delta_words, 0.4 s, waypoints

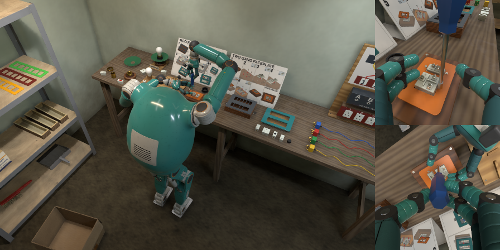R 36 1128 1511, -3 100 0, -55 -2 83, 12, tips 0 -15 145, 12 17 146, -12 12 146. L 24 1257 1521, 94 33 -11, -12 1 -99, 50, tips 0 34 145, 12 -33 147, -12 -33 147. Base. Camera 2171, 0 73 68, 100 0 0

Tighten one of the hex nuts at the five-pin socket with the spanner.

R left 1 down 2 near 3 tipnear 1 cw 51 tipleft 1 close 12t500517492i500485494m500486494 L away 1 open 1t500501500i500500500m500500500 B500500500
